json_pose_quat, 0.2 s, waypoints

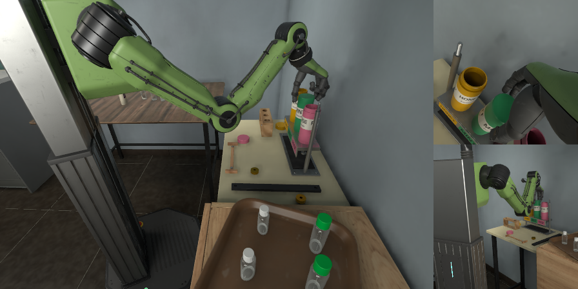R 634 -191 1008, -4 3 -100, 99 -16 -4, 66, tips 15 6 124, 24 87 126, 6 87 125, -10 40 63. Base. Camera 106 -739 1292, 28 79 -55, 93 -37 -6
{"arm": {"position": [0.634, -0.191, 1.008], "rotation": [0.023, -0.761, -0.649, 0.004], "gripper": 0.066, "thumb": [0.015, 0.006, 0.124], "index": [0.024, 0.087, 0.126], "middle": [0.006, 0.087, 0.125], "ring": [-0.010, 0.040, 0.063]}, "base": [0.000, 0.000, 0.000]}

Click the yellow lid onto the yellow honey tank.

{"arm": {"position": [0.634, -0.191, 1.014], "gripper": 0.064, "thumb": [0.015, 0.007, 0.124], "index": [0.024, 0.087, 0.125], "ring": [-0.010, 0.040, 0.066]}}
